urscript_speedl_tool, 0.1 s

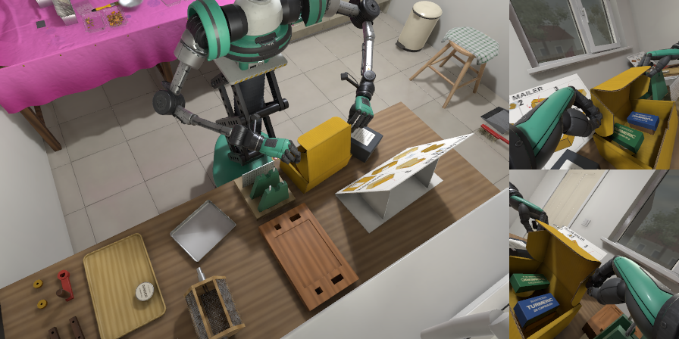R 172 917 633, 66 73 -18, 68 -69 -25, 0, tips 15 43 124, 24 50 125, 6 51 125, -10 41 60, -21 40 55. L 387 922 779, -39 74 -55, -4 58 82, 0, tips 15 -41 124, 24 -49 125, 7 -50 125, -10 -41 60, -21 -40 54. Base. Camera 1883, 2 84 54, 100 -3 0

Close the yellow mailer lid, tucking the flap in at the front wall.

speedl(in_tool([0.054, -0.043, 0.017, -0.30, -0.29, 0.25]), a=5) # right
rq_move(255) # right
set_thumb([0.000, 0.000, 0.000]) # right
set_index([0.000, 0.000, 0.000]) # right
set_middle([0.000, 0.000, 0.000]) # right
set_ring([0.000, 0.000, 0.000]) # right
set_little([0.000, 0.000, 0.000]) # right
speedl(in_tool([0.030, 0.040, 0.037, 0.00, 0.00, 0.00]), a=5) # left
rq_move(255) # left
set_thumb([0.000, 0.000, 0.000]) # left
set_index([0.000, 0.000, 0.000]) # left
set_middle([0.000, 0.000, 0.000]) # left
set_ring([0.000, 0.000, 0.000]) # left
set_little([0.000, 0.000, 0.000]) # left
set_base([0.000, 0.000, 0.00])
